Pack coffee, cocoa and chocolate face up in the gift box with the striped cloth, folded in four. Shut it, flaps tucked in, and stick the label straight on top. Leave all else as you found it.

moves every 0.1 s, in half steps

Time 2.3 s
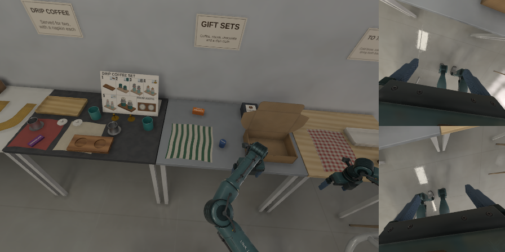C549 R698723349501600500600499498110e753680300 L585717360500600500600500498110e538672302

hold
R500494500 L500494500
R500482500e500482500 L500482500e500482500
R500464500e500464500 L500464500e500464500
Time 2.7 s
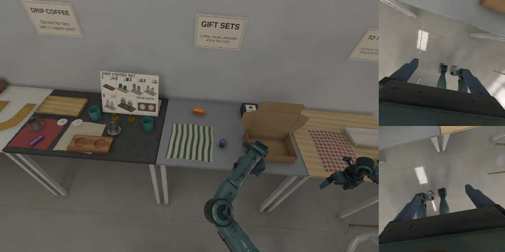C549 R698720349501600499600499498110e753678300 L585714360500600500600500498110e538671302

R500452500e500454500 L500452500e500456500
R500448500e498454501 L500448500e503454501
R500452500e498456501 L500454500e502456499
R500462500e500460500 L500462500e500460500
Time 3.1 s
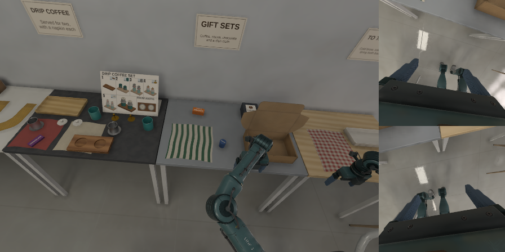C549 R698709349501600500600499498110e753668300 L585703360500600500600500498110e539661302

R500468500e500462500 L500468500e498464501
R500480500e503470501 L500480500e497470499
hold
L500500500
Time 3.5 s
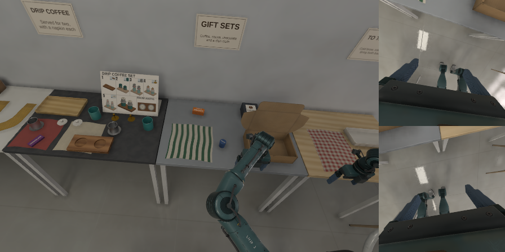C549 R698706349501600500600499498110e753662300 L585700360500600500600500498110e538655302

hold
hold
hold
hold
B501502500
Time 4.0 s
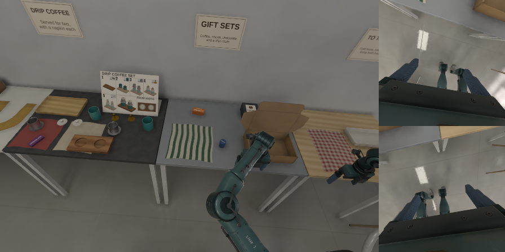C549 R698706349501600500600499498110e753662300 L585699360500600500600500498110e538655302

B503505500
B506508500
B508511499
B509513499
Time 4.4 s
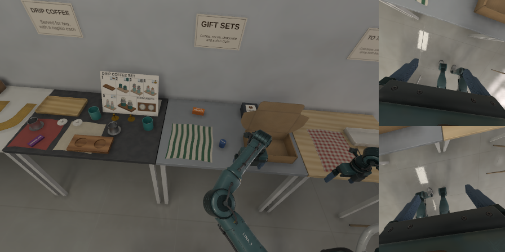C549 R695706351501600500600499498110e750662302 L582699363500600500600500498110e535655304

B510516499
B512518500
B514521499
B515523499
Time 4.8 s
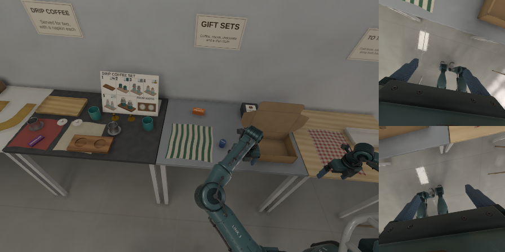C549 R687706356501600500600499498110e742662307 L574699368500600500600500498110e528655310

B516525499
B518527499
B519529499
B520530499
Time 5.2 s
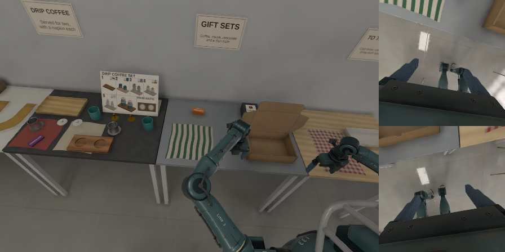C549 R676706364501600500600499497110e731662315 L563699376500600500600500498110e516655318

B522532499
B523534498
B523535498
B524536499
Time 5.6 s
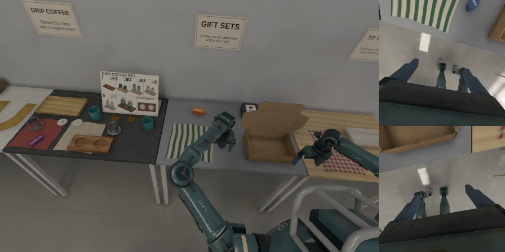C549 R662706374501600499600499497110e716662324 L549699387500600500600500497110e502655329

B525537499
B525538498
B526538498
B526539499
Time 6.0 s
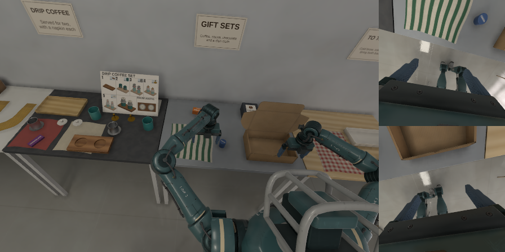C549 R646706385501600500600499496110e700662336 L533699399500600500600500497110e486655341

B526539499
B526539498
B526539498
B526539498
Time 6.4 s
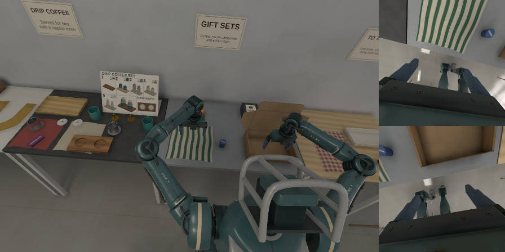C549 R629706397501600500600499496110e683662347 L516699411500600500600500496110e469655354

B525538499
B524537499
B524536499
B524535498
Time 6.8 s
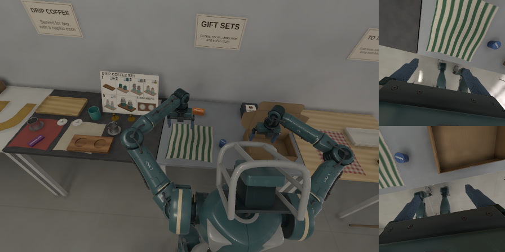C549 R613706409501600500600499496110e667662359 L501699423500600500600500496110e453655366

B523534498
B522532499
B520530499
B519529499
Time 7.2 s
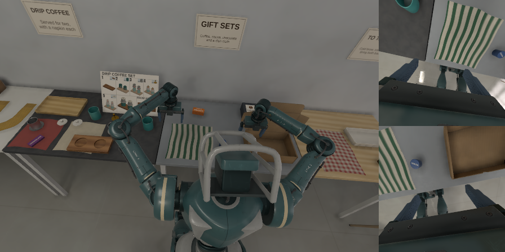C549 R600706419501600499600499495110e654662368 L487699434500600500600500495110e440655377

B518528499
B517525499
B515523499
B514521499
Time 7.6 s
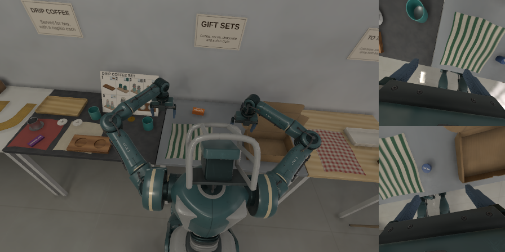C549 R589706427501600499600499495110e643662376 L477699442500600500600500495110e429655385

B512518499
B511516499
B509513499
B507511500
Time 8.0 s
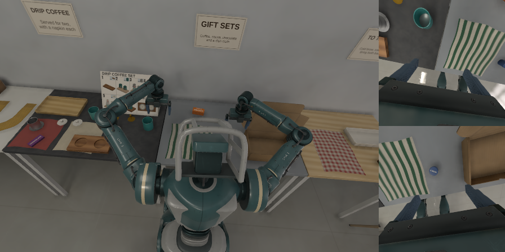C549 R582706432501600499600499494110e636662381 L470699448500600500600500495110e422655391

B505508500
B504505500
B502502500
hold
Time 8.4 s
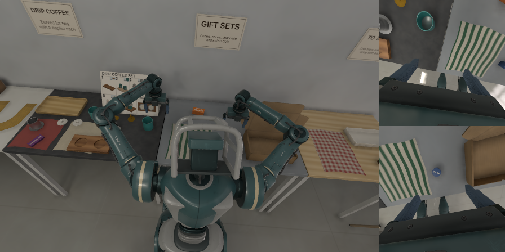C549 R580706434501600499600499495110e634662383 L468699449500600500600500495110e419655393

hold
hold
hold
R474514494500500500460 L524516510503500501460
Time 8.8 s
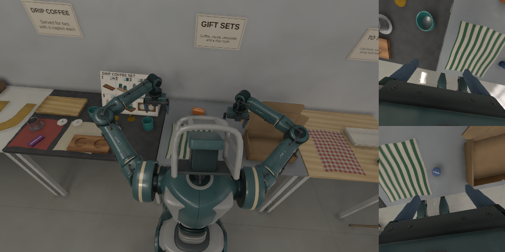C549 R580706434501600499600499495110e634662383 L468699449500600500600500495110e419655393

R447528486503500501460 L549534522504500499460
R426540480503500501460 L569550533507502500460
R414548477503500501465 L582558538509500499466
R410550474504500499500 L588558539509500499500e561512540
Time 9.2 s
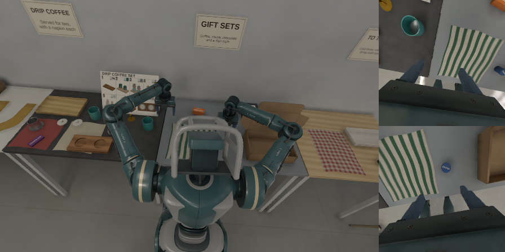C549 R565714430501600502600499494082e628664389 L482709456500600504600500494081e428657400

R409550473e451500538 L588558539512502499500e566514540
R409548473504502502500e442500539 L586560541512502499500e569520537
R408548476504502502500e438506540 L586560541511500498500
R408550476504500502500 L589562541511500498500
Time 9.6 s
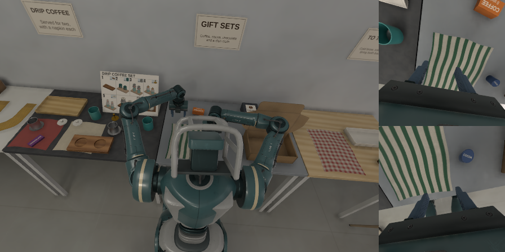C549 R544725424501600505600499493065e615664398 L501723465501599512600500494065e444662409

R411550476506500501500 L586562541512500499500
R415556475 L582564538512500499500
R422560478503500501500 L575570536512502499500
R438574484503500501500 L558582528
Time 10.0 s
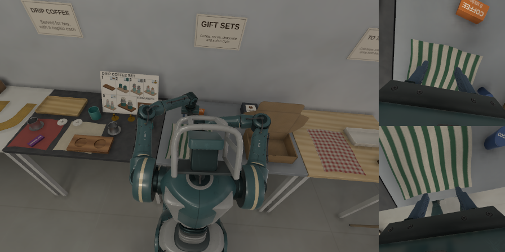C549 R526738419501600508600499493065e598669406 L519737473501598519600500493065e462671414

R459584489 L537588518e548548506
R482576495 L516578509
R496564498 L504564502
R500554500e491524504 L500554500
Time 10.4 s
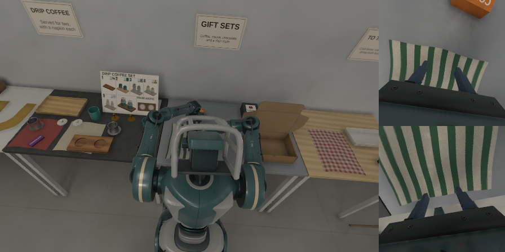C549 R520754418501600509600500493065e591678409 L524754475501598520600500493065e469681416

R500546500 L500546500
R500526500 L500528500
hold
hold
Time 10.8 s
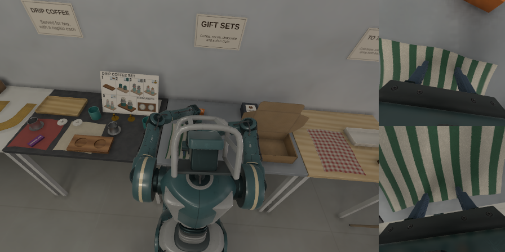C549 R520761417501600509600500493065e590680409 L524761475502598520600500493065e470685416

hold
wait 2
R500502500 L498502501
R500506500 L498506501
R500508500 L500508500
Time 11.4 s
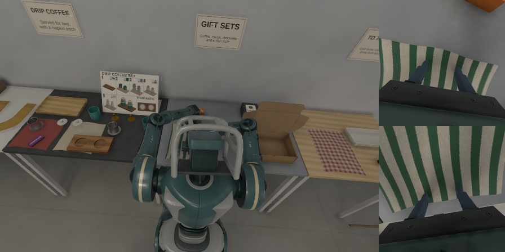C549 R520761417501600509600500493065e590681409 L524762475502598520600500493065e470685416

R500508500 L502508499
R500508500 L500508500
R500506500 L500508500
R500506500 L500508500
